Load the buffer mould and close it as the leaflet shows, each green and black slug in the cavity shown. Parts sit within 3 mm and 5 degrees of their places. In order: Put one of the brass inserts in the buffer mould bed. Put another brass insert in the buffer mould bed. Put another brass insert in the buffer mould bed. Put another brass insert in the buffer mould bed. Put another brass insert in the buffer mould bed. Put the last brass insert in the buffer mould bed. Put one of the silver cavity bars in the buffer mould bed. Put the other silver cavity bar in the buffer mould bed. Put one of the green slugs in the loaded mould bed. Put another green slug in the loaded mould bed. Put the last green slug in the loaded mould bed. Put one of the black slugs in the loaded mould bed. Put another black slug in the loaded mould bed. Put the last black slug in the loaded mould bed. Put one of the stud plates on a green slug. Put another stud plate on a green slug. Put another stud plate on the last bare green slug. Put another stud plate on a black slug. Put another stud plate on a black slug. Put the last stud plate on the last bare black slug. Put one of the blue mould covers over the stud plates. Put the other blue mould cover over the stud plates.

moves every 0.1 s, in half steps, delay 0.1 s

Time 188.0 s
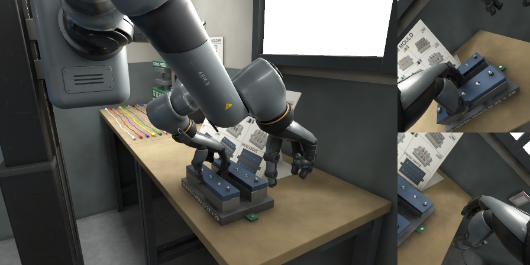C518 R546565381500600500586500551061t516508624i527585624m506585625r487540566e476466313 L508585418501600503412503452044t516483624i526423625m506422625r486458556e496492479

hold
L500500500t502484497i499508499m500508498
Lt500501500i500501500m500501500
L498500499i500499500m500499500e500508506
Lt500501500i500498500m500498500e499514508
Lt500501500i500498500m500498500
Lt500502500i500497500m500497500
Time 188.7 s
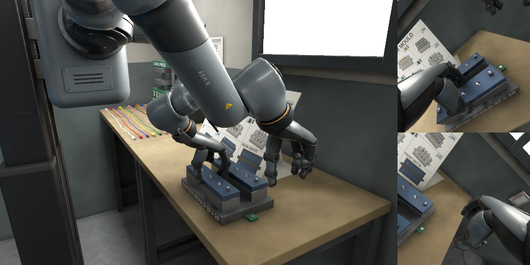C518 R546565381500600500586500551061t516508624i527585624m506585625r487540566e476466313 L508585418501600503412503452049t516486624i527420625m506420625r486458556e496494480

Lt501509500i501492500m500492500r500501504
Lt501513500i501487500m500488500r500502506
L500494500t501510500i501491500m500491500r500502508
L499482502i500496500m500496500
L500464504t500501500r500500504
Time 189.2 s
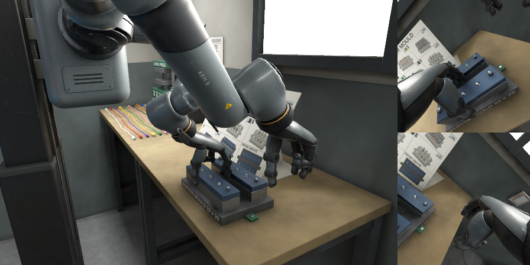C518 R546565381500600500586500551061t516508624i527585624m506585625r487540566e476466313 L508583418501600503412503452073t517498624i528409625m506409625r487460564e496493480

L498448510
L494440530499500502500r500500502
L490438556497500501500
L485436574
L480432580497500501500
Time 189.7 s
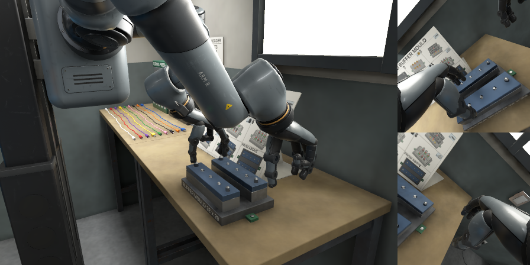C518 R546565381500600500586500551061t516508624i527585624m506585625r487540566e476466313 L506568428501600502412502452073t517498624i528409625m506409625r487460567e495481493

L475434570
L470442552499500502500
L474458532
L483480519
L494494510
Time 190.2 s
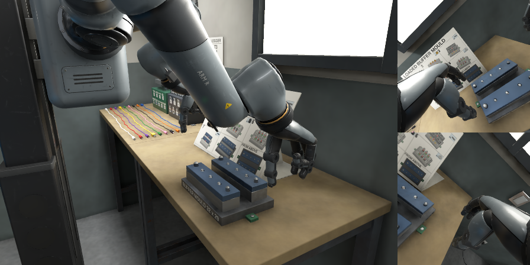C518 R545565381500600500586500551061t516508624i527585624m506585625r487540566e476466313 L499555441500600500412500452073t517498624i528409625m506409625r487460567e491470508

hold
L499500502
hold
hold
hold
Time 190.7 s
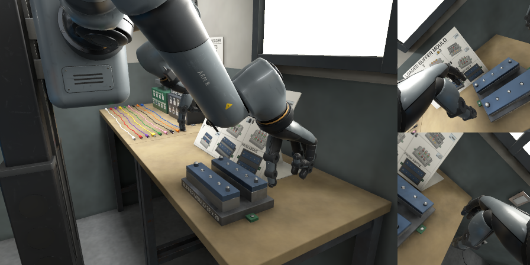C518 R546565381500600500586500551061t516508624i527585624m506585625r487540566e476466313 L499555441500600500412500452073t517498624i528409625m506409625r487460567e490470508

hold
hold
hold
hold
hold
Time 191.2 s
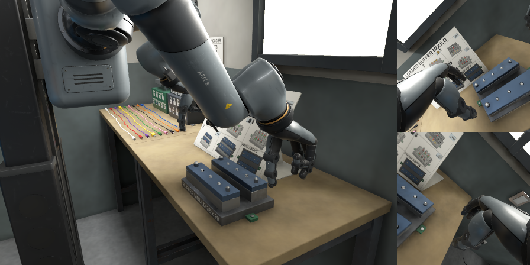C518 R546565381500600500586500551061t516508624i527585624m506585625r487540566e476466313 L499555441500600500412500452073t517498624i528409625m506409625r487460567e490470508

done
